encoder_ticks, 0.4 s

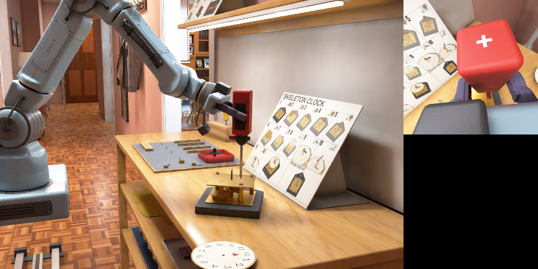R joints 22 27 -10 111 16 -28 6, 604 -336 248, 73 -55 -40, -60 -80 0, 41. Torso joints 504. Base. Camera 171 -1255 387, 32 93 -19, 94 -33 0
2296,2359,1930,3310,2228,1731,2112,41,504,0,0,2048

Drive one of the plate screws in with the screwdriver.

2299,2368,1932,3311,2226,1726,2115,32,504,0,0,2048
